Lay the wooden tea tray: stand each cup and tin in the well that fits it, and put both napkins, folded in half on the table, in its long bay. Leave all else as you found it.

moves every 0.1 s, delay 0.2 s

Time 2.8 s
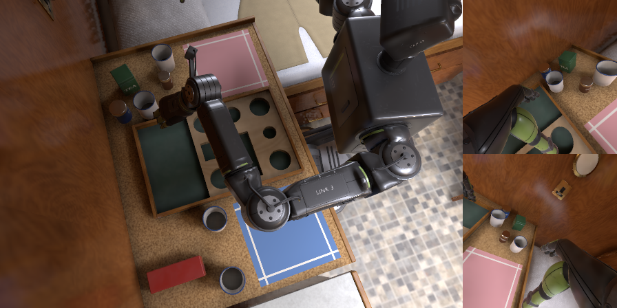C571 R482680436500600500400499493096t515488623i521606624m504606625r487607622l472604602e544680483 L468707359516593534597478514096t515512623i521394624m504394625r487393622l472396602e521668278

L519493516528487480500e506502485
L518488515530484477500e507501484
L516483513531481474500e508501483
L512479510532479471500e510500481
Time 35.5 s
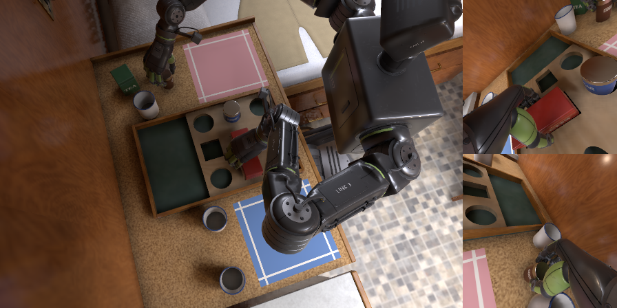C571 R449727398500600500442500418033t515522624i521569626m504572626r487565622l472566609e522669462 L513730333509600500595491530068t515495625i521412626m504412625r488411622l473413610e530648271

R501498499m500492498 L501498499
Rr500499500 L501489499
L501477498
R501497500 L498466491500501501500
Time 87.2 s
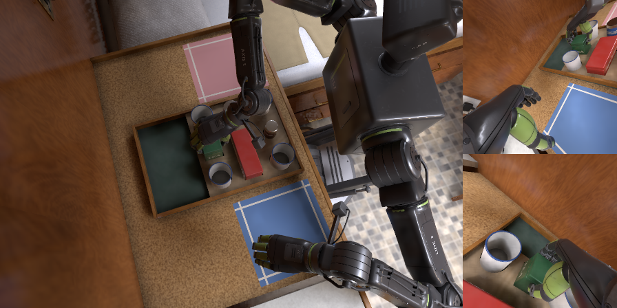C571 R488722334489599495406488468053t515512624i520581625m504581625r488581622l472577609e514643414 L533703261500600502599500485079t515500624i521407626m504406626r488406622l472405607e618692233

R501498501t500497500i500504500m500504500r500504500l500504500 L527505487508479500500
R501489501t500494500i500507500m500507500r500507500l500509500 L526518488507481500500e531530525
R502479500t500492500i500507500m500507500r500507500l501510500 L521532491505486500500e532531530
R510475493499500499500t500495500i500504500 L515541494504491500500e531527532
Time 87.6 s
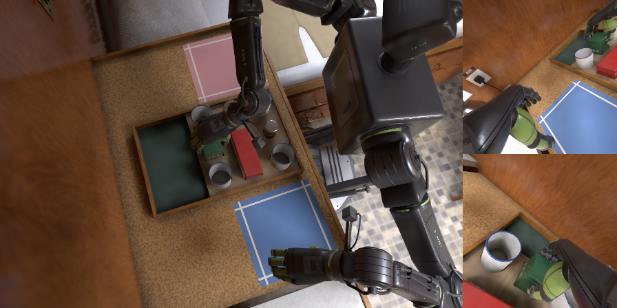C571 R488720334489599495406488468061t515509624i520585625m504585625r488585622l472582609e514642414 L544707256498599512599501513079t515500624i521407626m504406626r488406622l472405607e629703241

R521477485498499498500 L510542496502493500500e527521531
R531485476498498497500i501500500l500501500 L507534497501495500500e520514524
R537494470497498496500l500502500 L504524499501497500500e516503516
R539499468497499496500t500501500e501505470 L502512499e510498507
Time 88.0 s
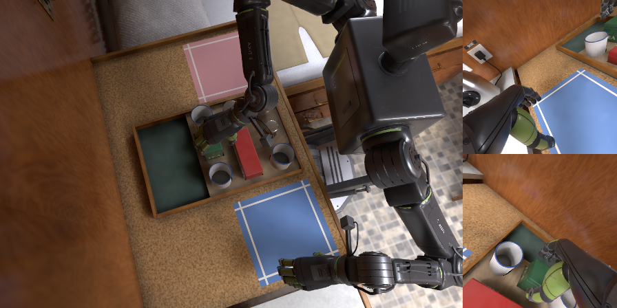C571 R497711328492599493406490466071t515504624i521589625m504590625r488590622l473590609e517637411 L549724255496599516597500524079t515500624i521407626m504406626r488406622l472405607e641712253

R539500468498499496500l500501500e494519472
R539501469498498496500e490533472 L500499501
R539501469497498496500e491539471
R538506470497498496500e494544468
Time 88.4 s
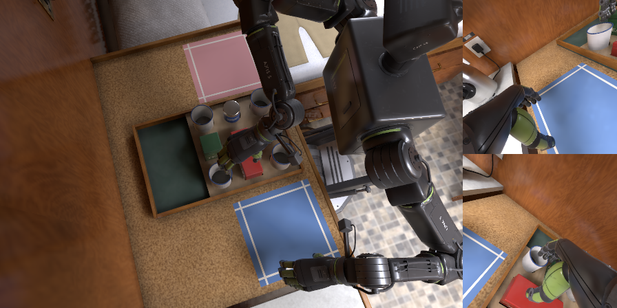C571 R515711313498599490407494465070t515504624i521589625m504590625r488590622l473591609e515644398 L549728254496598517597500525079t515500624i521407626m504406626r488406622l472405607e643711255

R537512470497498496500e500539465
R534518472497498497500e506530465
R530523477497498498500e507532470
R523520483498499498500e506529478
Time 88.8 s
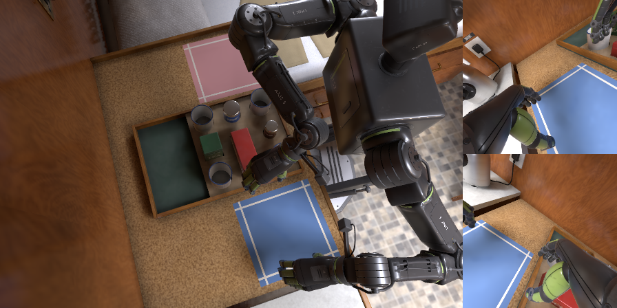C571 R531716300504599486407498462070t515504624i521589625m504590625r488590622l473591608e515660384 L549728254496598517597500525079t515500624i521407626m504406626r488406622l472405607e643711255

R516514489e504524486
R507507495499500499500
hold
hold
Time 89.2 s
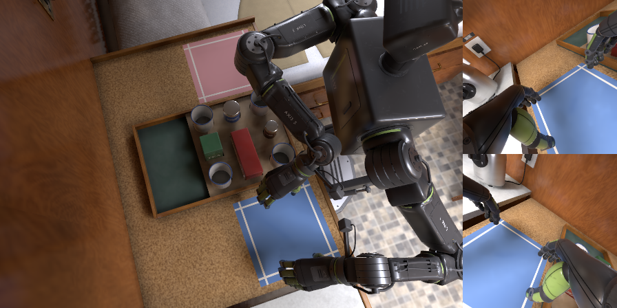C571 R538723294506599484408500462070t515504624i521589625m504590625r488590622l473591608e517670377 L549728254496598517597500525079t515500624i521407626m504406626r488406622l472405607e643711255

R500499501
hold
R500499501 Lt500502500i499498500m500506499r500501500
Lt500505500i497494500m500527491r500517498l501508503
Lt500509499i496491499m501542473r501545480l504534501
Lt500510499i495491498m502540460r502550455l507554480
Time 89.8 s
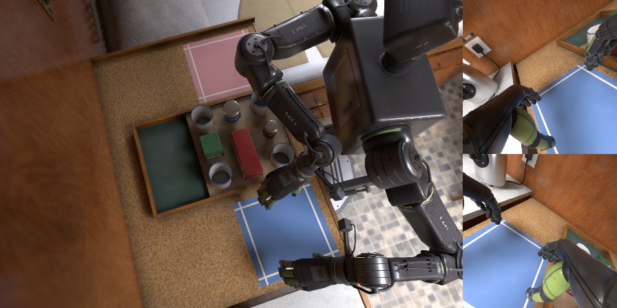C571 R538723294507598484408500462070t515504624i521589625m504590625r488590622l473591608e517670377 L549728254496598517597500525079t515501624i520405626m504410625r488407622l472405607e643711255

Li497494499m500522461r502532450l505545455
Lm500509480r501510470l503520456
Lm501502493l500501476
Lm500501496r500500498l500497492
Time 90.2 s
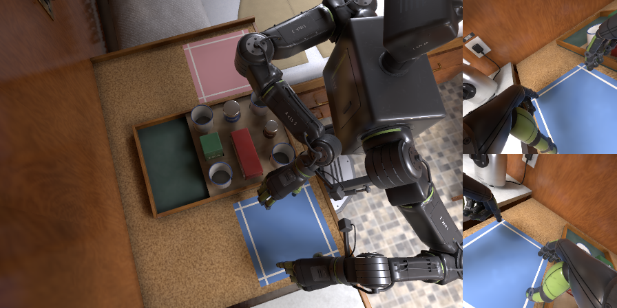C571 R538723295507598484408500462070t515504624i521589625m504590625r488590622l473591608e517670377 L549728254496598517597500525072t515512623i516394624m506455581r490460573l479463576e644711255

Lr500500498l500499497
Lm500500497
Lr500500498l500500498
hold
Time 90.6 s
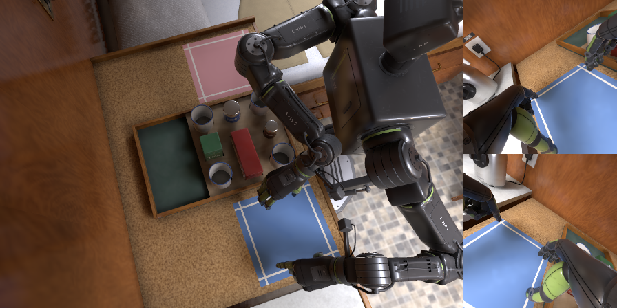C571 R538723295507598484408500462070t515504624i521589625m504590625r488590622l473591608e517670377 L549728254496598517597500525071t515512623i515396624m506457575r490461568l479461561e643711255

Rt500499500i499502500m500497499 Lr500500498l500500499
Rt500494500i497507500m500479493r499490499l500496501 Lr500499499
Rt501488500i496512500m500463476r500466486l503472501
Rt500486499i495513498m501461462r502453462l507451483
Rt500490498m502477459r503465450l506455459
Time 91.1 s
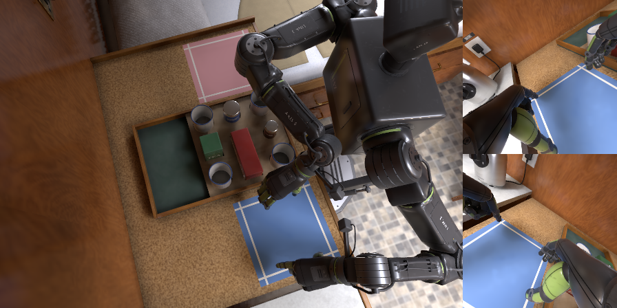C571 R538723295507598484408500462069t515498625i519597626m504567616r487575619l473582610e517670377 L549728254496598517597500525071t515512623i515396624m506457575r490460566l478461560e643711255

Ri498503499r502485465l504479454
Rm500499489l500498470
Rt500499500m500499497l500501491
Rr500501495l500500496
